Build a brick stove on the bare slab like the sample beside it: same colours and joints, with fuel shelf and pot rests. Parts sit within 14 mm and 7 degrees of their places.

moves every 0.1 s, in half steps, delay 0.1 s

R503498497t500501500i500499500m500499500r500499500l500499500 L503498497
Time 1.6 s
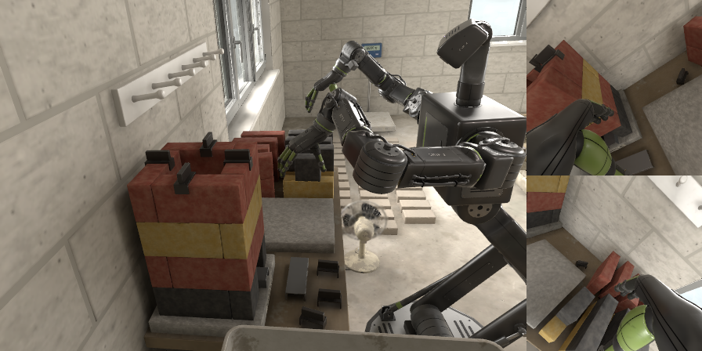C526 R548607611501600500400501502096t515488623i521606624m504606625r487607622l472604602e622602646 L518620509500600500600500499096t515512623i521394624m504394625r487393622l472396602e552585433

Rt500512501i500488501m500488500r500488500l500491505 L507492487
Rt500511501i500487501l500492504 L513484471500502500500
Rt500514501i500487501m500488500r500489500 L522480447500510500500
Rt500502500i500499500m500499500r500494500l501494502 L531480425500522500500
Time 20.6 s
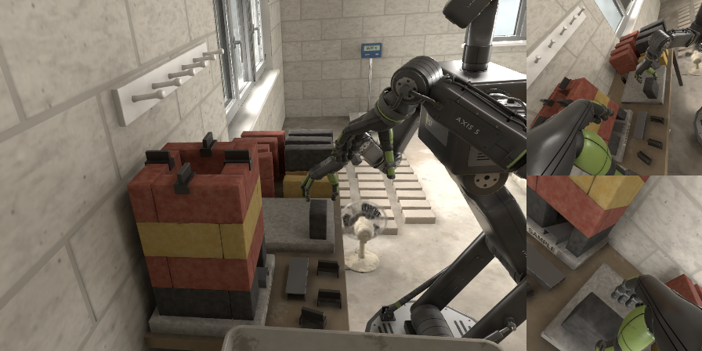C526 R534656530495600501400495503069t515505625i521589626m504588626r488587622l473588610e601649581 L548585439500600501555500417096t515512623i521394624m504394625r487393622l472396602e612573379

Rt500485498i502512499m502516500r502457457l507451472
Ri501508498m502512499r502473456l504462452
Ri501505498l501486457
Rl499501477
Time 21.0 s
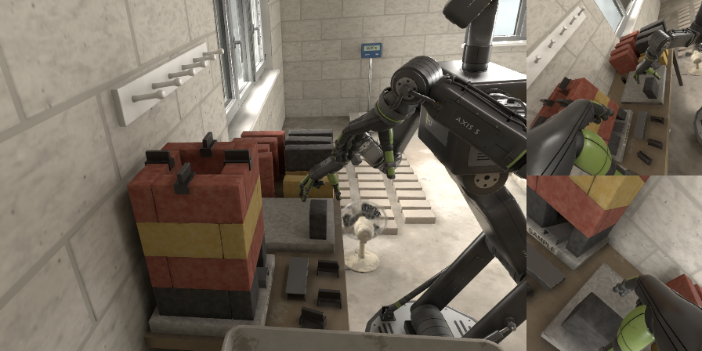C526 R534656530495600501400495503096t515489623i523603625m506605625r490541576l479536574e601649581 L548585439500600501555500417096t515512623i521394624m504394625r487393622l472396602e612573379

Rm500501500l500502494
Ri500501500r500500498l500501497
R500496500t500510501i500492501m500493500r500500495l501500498
R495484487t500517501i500483501m500487500e473490494
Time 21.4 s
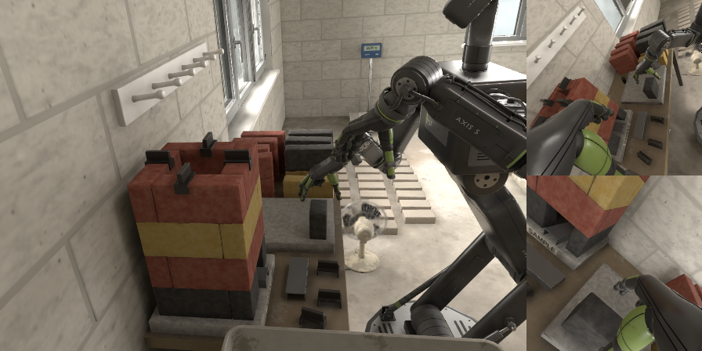C526 R534656530495600501400495503096t515488623i524606624m506606625r490540570l478539561e601649581 L548585439500600501555500417096t515512623i521394624m504394625r487393622l472396602e612573379

R486472471t500515501i500485501m500487500e451480485
R473466444500502497500t500506500i500494500m500488500e437476453
R460468422498504496500t500504500i500496500m500495500
R456486410500506497500t500503500i500499500m500500501
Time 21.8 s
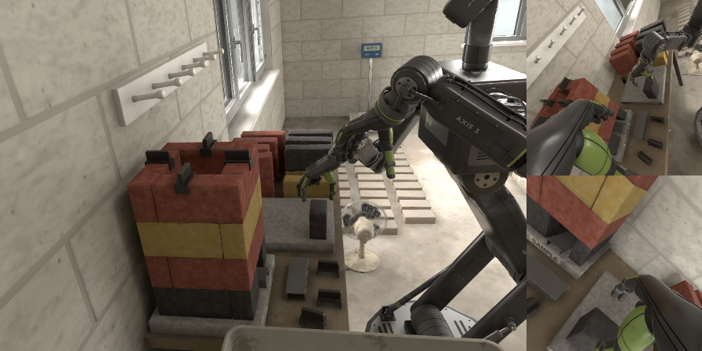C526 R530652523496600501400496504072t515504624i524590625m506592625r490540567l479539559e592645576 L548585439500600501555500417096t515512623i521394624m504394625r487393622l472396602e612573379

R456508407499508499500t500508500i500496500m500500501r500500499l500500499e453472427
R460536414499508499500t500501500i500499500m500497500l500501500e453466456
R463556425499508499500t500499500e454462473
R466572433497508497500l500500501e460464476
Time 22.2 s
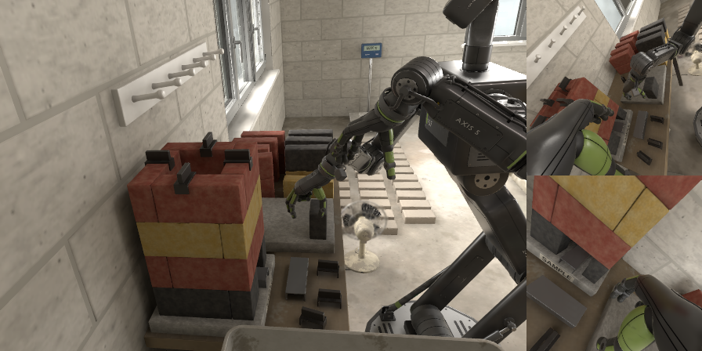C526 R519655501499600501400499510064t515509624i524587625m506589626r490540566l479539559e580639561 L548585438500600501556500417096t515512623i521394624m504394625r487393622l472396602e612573379

R469582439497508497500e465464473
R475584444e469464469
R480582451497504500500e475464463
R486568468e483474471
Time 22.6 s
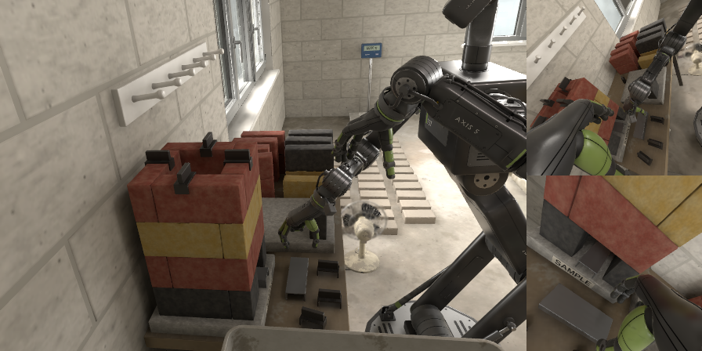C526 R512673487500600501401500514066t515507624i524587625m506587625r490540566l478539560e572630554 L548585439500600501555500417096t515512623i521394624m504394625r487393622l472396602e611573379

R492548485e491484481
R500526497e495494490
hold
hold
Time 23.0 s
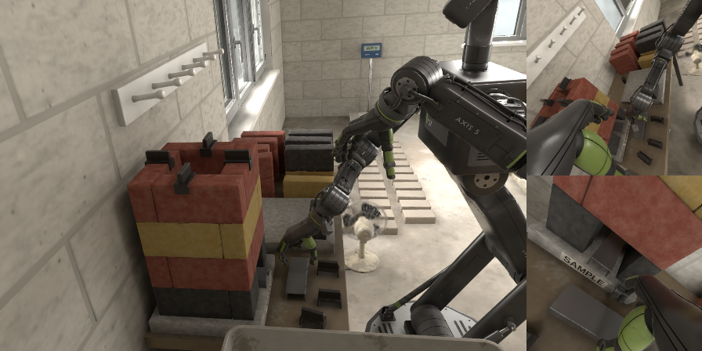C526 R511682484500600500401500515066t515507624i524587625m506587625r490540566l478539560e570626550 L548585439500600501555500417096t515512623i521394624m504394625r487393622l472396602e612573379

hold
R500510503e496494499
R500526506500502500500e493490499
R500538508e494492495
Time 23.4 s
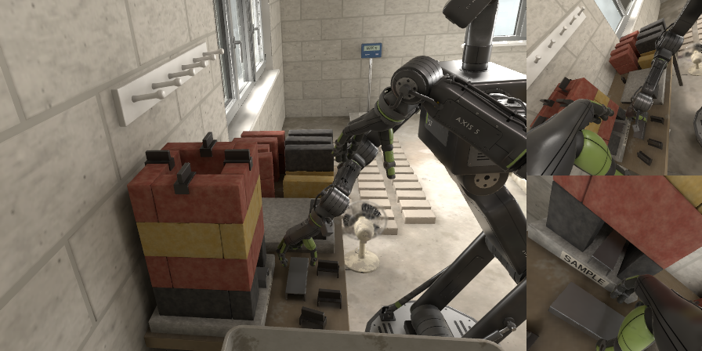C526 R510684484500600500401500516066t515507624i524587625m506587625r490540566l478539560e569626550 L548585439500600501555500417096t515512623i521394624m504394625r487393622l472396602e612573379

R500544506e498494490
R502538504e502498489
R502526504
R503514503
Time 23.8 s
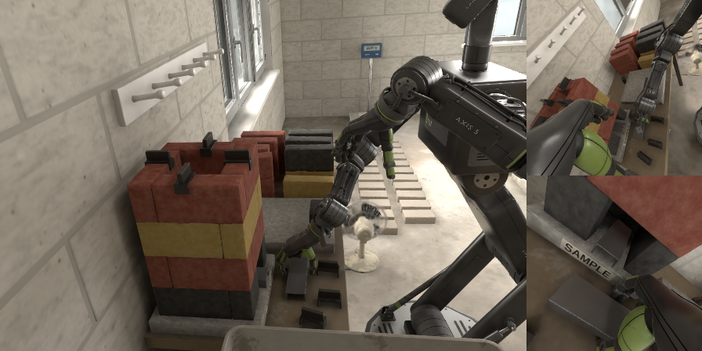C526 R510693485500600500401500516066t515507624i524587625m506587625r490540566l478539560e569625549 L548585439500600501555500417096t515512623i521394624m504394625r487393622l472396602e612573379

hold
R503498500
hold
Rt500505500i500494500m500495500
hold
Rt500505500m500495500
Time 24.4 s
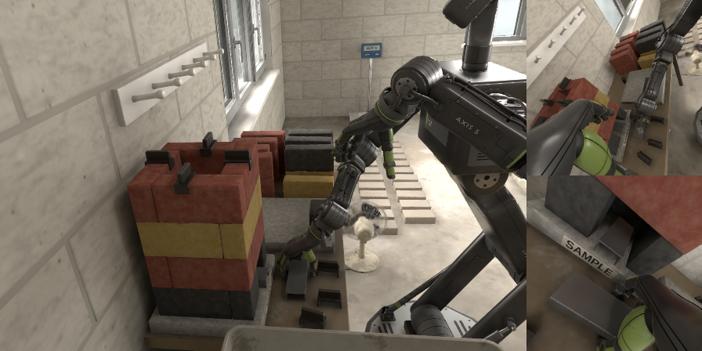C526 R510694485500600500401500516064t515507624i524586625m506586625r490540566l478539560e569626548 L548585439500600501555500417096t515512623i521394624m504394625r487393622l472396602e612573379

Rt500505500i500495500m500495500
Rt500504500i500499500m500499500
Rt500504500i500501500m500501500
Rt500506500i500497500m500497500
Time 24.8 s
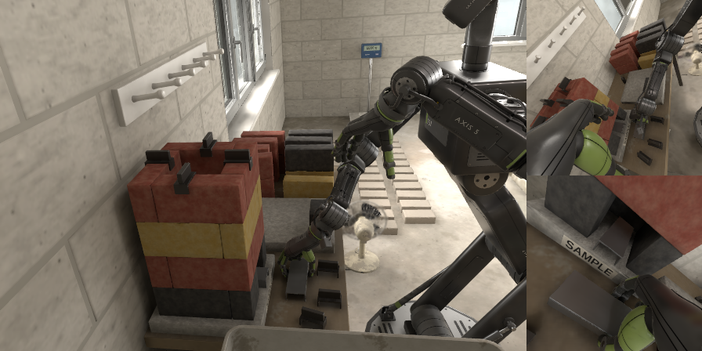C526 R510694485500600500401500516054t515513624i524582625m506582625r490540566l478539560e569626548 L548585439500600501555500417096t515512623i521394624m504394625r487393622l472396602e612573379

Rt501517498i499490499m500490498r500501498l501501498
Rt502527494i499484498m500485496r500500497
Rt502529493i499485498m500485496l501501497
R501494501t502531493i499484498m499484496r500500497
R501478501r500500497l501500498
R501460501i498483498l500500498
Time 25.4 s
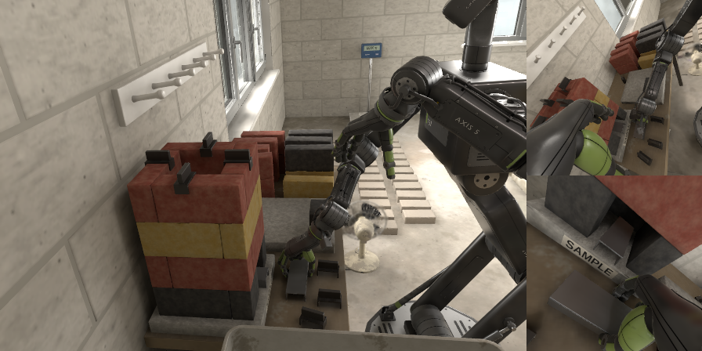C526 R510694485500600500401500516050t515515624i524580625m506580625r490540562l479540556e569626548 L548585439500600501555500417096t515512623i521394624m504394625r487393622l472396602e612573379

R501448501r500500497l500500498e479480513
R501448501e474470514
R501464501t503531492i499484497r500501497l500501498e483478506
R501484501
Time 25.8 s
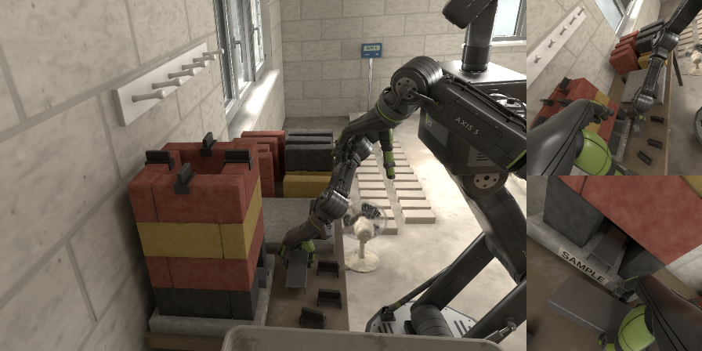C526 R510685485500600500401500516050t515515625i523580626m506580625r490540559l478540554e566622551 L548585439500600501555500417096t515512623i521394624m504394625r487393622l472396602e612573379

hold
Rr500501498l500501498
R501492501
R501472501497500500500
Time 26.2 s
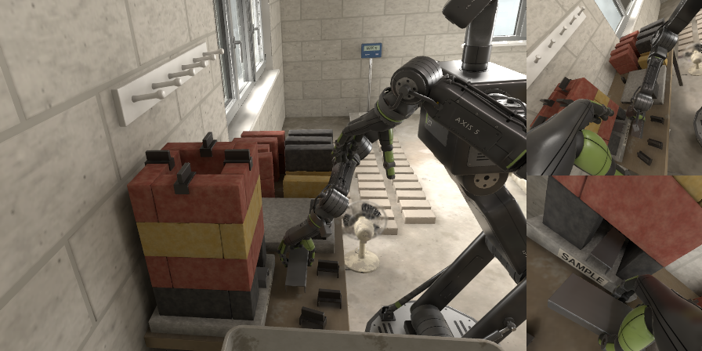C526 R510684485500600500401500516050t515515624i524580626m506580625r490541557l478542552e565621552 L548585439500600501555500417096t515512623i521394624m504394625r487393622l472396602e612573379

R501448501497498500500r500502499
R500422503499488501500e475470524
R501402501499478501500e460444537
R502400504496472502500e462442544
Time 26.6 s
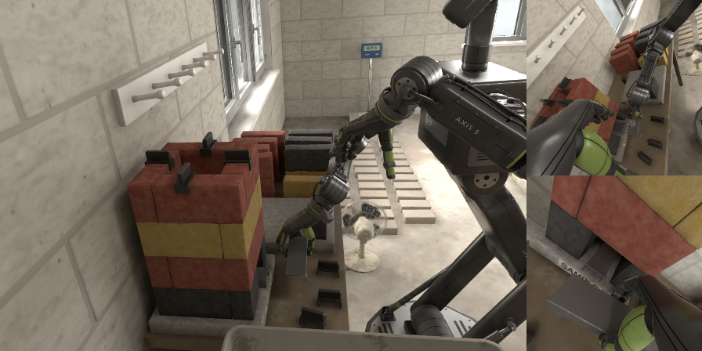C526 R510672485500600499401500511050t515515624i524580625m506580625r490543556l478542551e562618555 L548585439500600501555501417096t515512623i521394624m504394625r487393622l472396602e612573379

R503414508496468502500e473456546
R506438522497470500500
R510458539497472500500
R511476559497470500500
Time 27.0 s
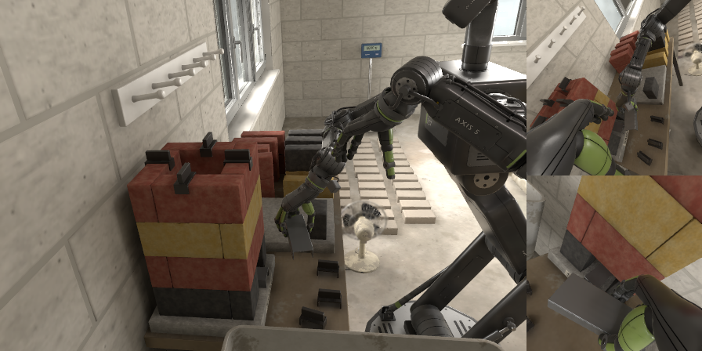C526 R511657488500600497401500488050t515515624i524580625m506580625r490543556l478542551e556608566 L548585439500600501555500417096t515512623i521394624m504394625r487393622l472396602e612573379

R513486577494466500500
R514490587494462500500
R516490586496462502500
R516490583497462500500
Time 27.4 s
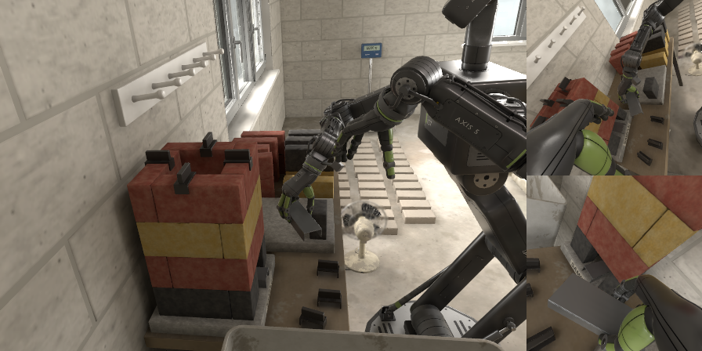C526 R513654505501600495407499462050t515515624i524580625m506580625r490543556l478542551e558607588 L548585439500600501555500417096t515512623i521394624m504394625r487393622l472396602e612573379

R516492583497462497500
R514492584496464499500
R514492584496464499500
R514492584497462497500
